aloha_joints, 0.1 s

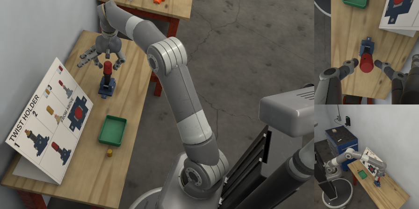R joints 27 40 -10 71 -17 83 -83, 614 -357 968, 0 0 -100, 92 38 0, 45, tips 0 -35 176, 30 123 158, 0 33 178, -30 120 161. Torso joints 685. Base. Camera 172 522 1917, 12 -63 -77, -92 -37 15
[0.469, 0.696, -0.174, 1.235, -0.293, 1.446, -1.451, 0.29, 0.000, -0.035, 0.176, 0.030, 0.123, 0.158, 0.000, 0.033, 0.178, -0.030, 0.120, 0.161, 0.685, 0.000, 0.000, 0.000]

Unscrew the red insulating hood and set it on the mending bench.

[0.410, 0.703, -0.273, 1.237, -0.228, 1.450, -1.038, 0.30, 0.000, -0.036, 0.176, 0.030, 0.124, 0.157, 0.000, 0.033, 0.178, -0.030, 0.124, 0.157, 0.685, 0.000, 0.000, 0.000]
